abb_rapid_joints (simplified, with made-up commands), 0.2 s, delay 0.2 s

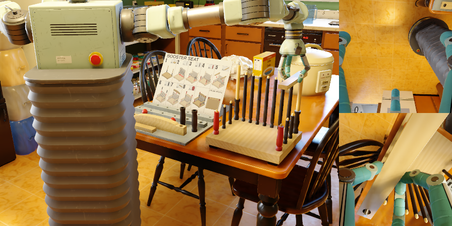R joints 63 113 -78 75 -112 101 56, 120 -761 317, -11 -2 -99, 56 82 -7, 24, tips 0 -30 147, 5 13 140, -6 13 140. L joints 114 43 -97 91 -114 122 -84, 511 253 465, 0 0 -100, 0 -100 0, 142, tips 0 82 147, 71 -41 147, -71 -41 147. Torso joints 471. Base. Camera -1242 -328 712, 93 2 -36, 2 -100 -2
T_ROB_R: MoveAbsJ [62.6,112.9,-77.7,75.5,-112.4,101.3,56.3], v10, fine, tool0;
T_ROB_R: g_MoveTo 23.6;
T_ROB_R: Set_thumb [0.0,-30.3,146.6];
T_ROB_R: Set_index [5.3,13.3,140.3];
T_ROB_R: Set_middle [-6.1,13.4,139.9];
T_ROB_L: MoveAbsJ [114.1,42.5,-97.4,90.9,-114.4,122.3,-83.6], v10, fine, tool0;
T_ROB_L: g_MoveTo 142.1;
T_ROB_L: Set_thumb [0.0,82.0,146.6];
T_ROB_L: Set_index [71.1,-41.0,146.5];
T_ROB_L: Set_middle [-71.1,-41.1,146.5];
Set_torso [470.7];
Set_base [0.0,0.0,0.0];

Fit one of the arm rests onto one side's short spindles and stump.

T_ROB_R: MoveAbsJ [56.6,109.2,-73.9,70.0,-113.9,107.4,51.4], v150, fine, tool0;
T_ROB_R: g_MoveTo 8.6;
T_ROB_R: Set_thumb [0.0,2.6,130.6];
T_ROB_R: Set_index [-9.7,-5.7,125.3];
T_ROB_R: Set_middle [7.9,-4.6,125.9];
T_ROB_L: MoveAbsJ [114.1,42.6,-97.3,91.1,-114.4,122.3,-83.5], v10, fine, tool0;
Set_base [0.0,0.1,0.0];
